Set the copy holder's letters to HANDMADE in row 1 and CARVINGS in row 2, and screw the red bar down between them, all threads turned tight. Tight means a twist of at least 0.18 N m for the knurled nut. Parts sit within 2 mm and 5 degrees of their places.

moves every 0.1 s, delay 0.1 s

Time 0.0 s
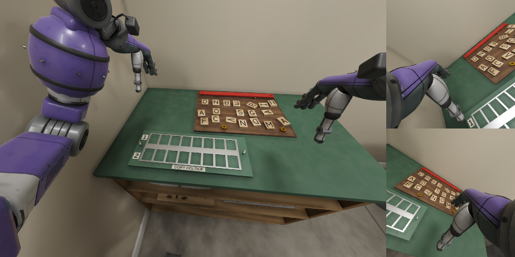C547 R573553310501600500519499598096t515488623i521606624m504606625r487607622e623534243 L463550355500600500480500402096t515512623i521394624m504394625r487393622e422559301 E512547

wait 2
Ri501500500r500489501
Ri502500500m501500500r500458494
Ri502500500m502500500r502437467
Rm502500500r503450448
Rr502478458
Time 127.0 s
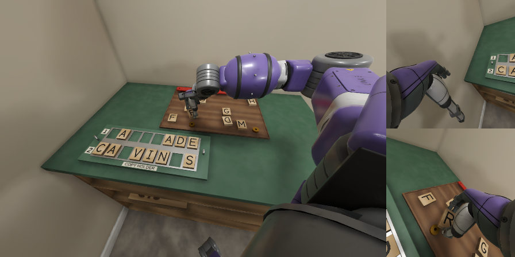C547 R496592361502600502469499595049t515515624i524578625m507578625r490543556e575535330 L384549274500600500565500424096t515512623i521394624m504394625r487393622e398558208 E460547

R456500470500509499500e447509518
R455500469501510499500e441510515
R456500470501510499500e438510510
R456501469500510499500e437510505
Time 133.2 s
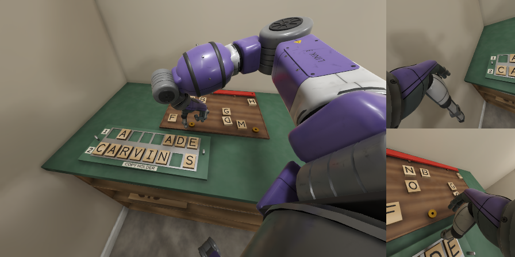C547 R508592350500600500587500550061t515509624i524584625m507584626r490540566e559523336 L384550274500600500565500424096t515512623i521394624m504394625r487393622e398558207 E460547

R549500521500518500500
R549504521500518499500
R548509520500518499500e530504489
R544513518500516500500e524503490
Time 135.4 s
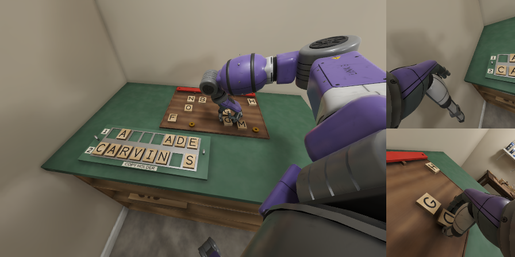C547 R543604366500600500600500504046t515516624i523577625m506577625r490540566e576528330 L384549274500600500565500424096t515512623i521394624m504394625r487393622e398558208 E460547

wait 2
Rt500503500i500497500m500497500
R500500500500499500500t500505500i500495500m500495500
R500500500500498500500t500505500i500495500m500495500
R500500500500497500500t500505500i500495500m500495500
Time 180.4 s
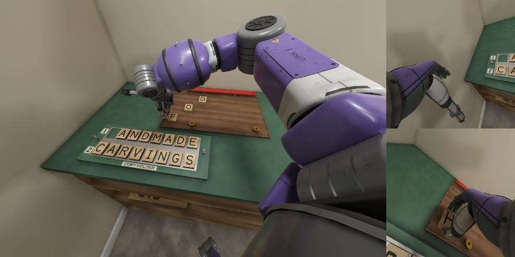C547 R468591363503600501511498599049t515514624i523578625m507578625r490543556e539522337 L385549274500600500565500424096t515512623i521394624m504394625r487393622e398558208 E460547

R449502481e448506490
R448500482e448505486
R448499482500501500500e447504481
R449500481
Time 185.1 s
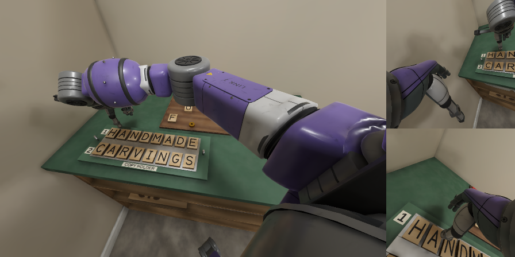C547 R432590353502600500515499599060t515509625i524584626m506585626r490541564e503535326 L400549265500600500565500424096t515512623i521394624m504394625r487393622e394548192 E460547

R548499525 L505500497e499492493
R548501525 Le499496495
R547500525
R547501524500500500500 L500500500
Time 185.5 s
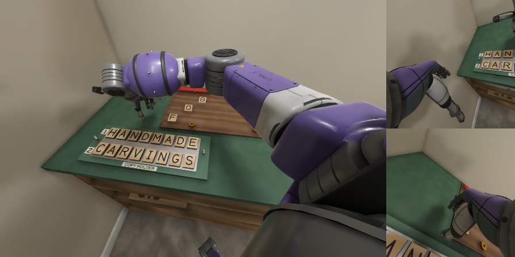C547 R453590363502600500515500599061t515509625i524584626m506585626r490540565e524535335 L403549263500600500565500424096t515512623i521394624m504394625r487393622e394545189 E460547

R549500525
R548500524
R548500525e545495499
R548500525500500501500e543494497
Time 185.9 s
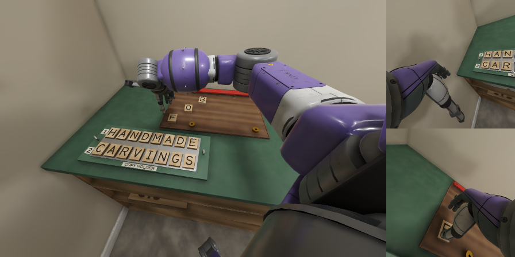C547 R473590374502600500515500599061t515509625i524584626m506585626r490540565e543535337 L403549263500600500565500424096t515512623i521394624m504394625r487393622e394545189 E460547

R547499525
R549500525
R549500525500499500500
R548500525
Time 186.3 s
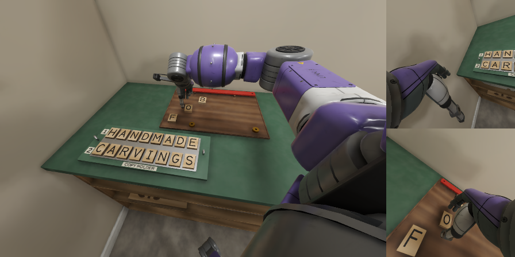C547 R496590386501600500515500599061t515509625i524584626m506585626r490540565e565533334 L403549263500600500565500424096t515512623i521394624m504394625r487393622e394545189 E460547

R547500525
R547500524e529495488
R549500524500500501500e527495488
R548499525e524497488
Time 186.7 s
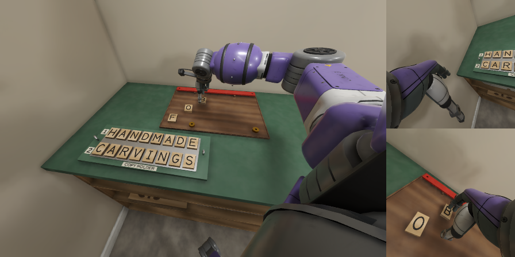C547 R513590395501600500514500599061t515509625i524584626m506585626r490540565e574533331 L403549263500600500565500424096t515512623i521394624m504394625r487393622e394545189 E460547

R548500524e519498490
R548500525
R548500525
R543500522
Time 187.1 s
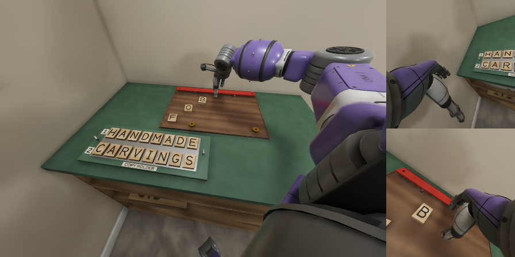C547 R536590407500600499514501599061t515509625i524584626m506585626r490540565e583532326 L403549263500600500565500424096t515512623i521394624m504394625r487393622e394545189 E460547

R536499518501500501500
R523500511
R513501506
R504500503
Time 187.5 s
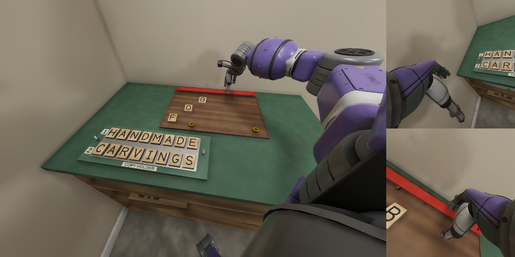C547 R549590414499600500513500599061t515509625i524584626m506585626r490540565e585532325 L403549263500600500565500424096t515512623i521394624m504394625r487393622e394545189 E460547

hold
hold
hold
B503502500
B510509500
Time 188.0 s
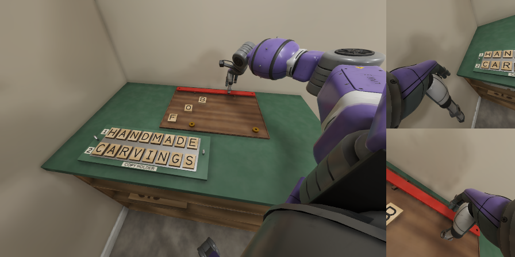C547 R550590414499600500513500599061t515509625i524584626m506585626r490540565e585532325 L403549263500600500565500424096t515512623i521394624m504394625r487393622e394545189 E460547

B519517500
B526524500
B528526500
B524521500
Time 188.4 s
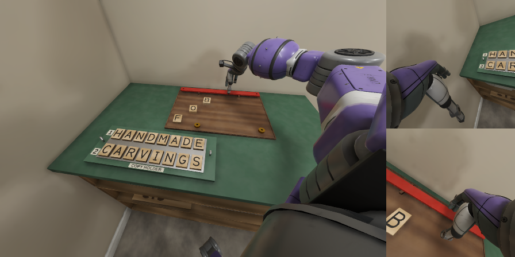C547 R550590414499600500513500599061t515509625i524584626m506585626r490540565e585532325 L403549263500600500565500424096t515512623i521394624m504394625r487393622e393545189 E460547

B515513500
R503500500500500500500
R504500499
hold
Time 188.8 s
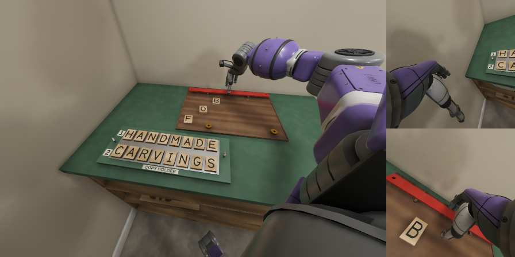C547 R550590414500600500514500599061t515509625i524584626m506585626r490540565e586532325 L403549264500600500565500424096t515512623i521394624m504394625r487393622e394545189 E460547

hold
hold
hold
R500500500
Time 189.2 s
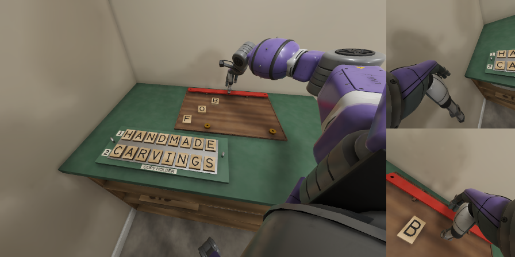C547 R550590414500600500513500599061t515509625i524584626m506585626r490540565e585532325 L403549263500600500565500424096t515512623i521394624m504394625r487393622e394545189 E460547

hold
hold
R500500502t500502500i500498500m500497500
R501501506t500505500i500495500m500495500
